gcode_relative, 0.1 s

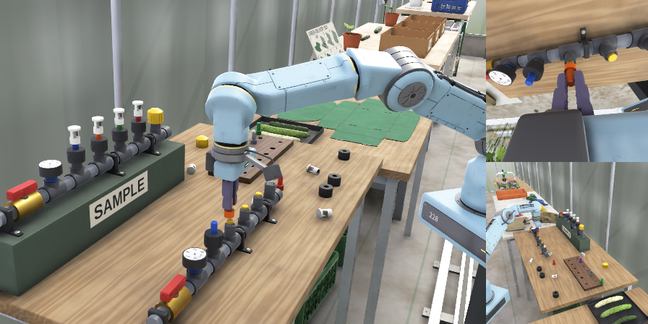R 754 27 122, 0 0 -100, -70 -71 0, 11. Base. Camera 1078 882 571, -35 -86 -37, -93 36 5

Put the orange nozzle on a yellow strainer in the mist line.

G91 G1 X-0.2 Y-0.3 Z-2.7 A0.0 B0.0 C0.0 S8.3
